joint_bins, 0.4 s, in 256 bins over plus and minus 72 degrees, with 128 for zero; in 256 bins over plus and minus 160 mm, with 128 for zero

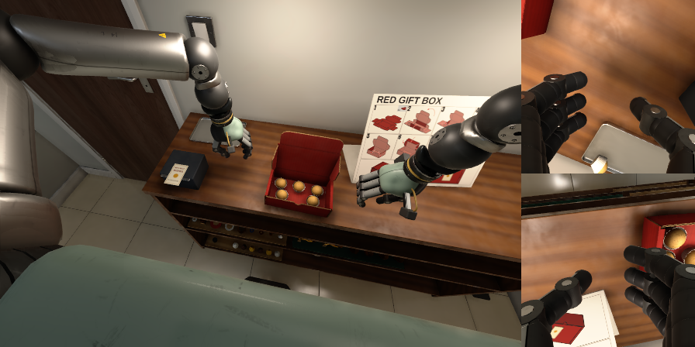R joints 111 61 -107 131 -75 6 72, 427 -236 134, 9 13 -99, 1 99 14, 31, tips 0 -25 145, 23 24 147, 0 24 147, -23 24 147. L joints 110 40 -115 109 -66 8 89, 532 177 113, 10 -11 -99, -35 93 -13, 42, tips 0 31 144, 23 -28 146, 0 -29 147, -23 -28 146. Torso joints 739. Base. Head 11 55. Camera 126 14 605, 56 11 -82, 19 -98 0

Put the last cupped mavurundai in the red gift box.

128 128 128 128 128 128 128 63 128 128 128 128 128 128 128 128 128 128 128 128 116 122 133 80 131 142 136 86 128 128 128 128 128 128 128 128 128 128 128 128 128 128 128 128 128 128
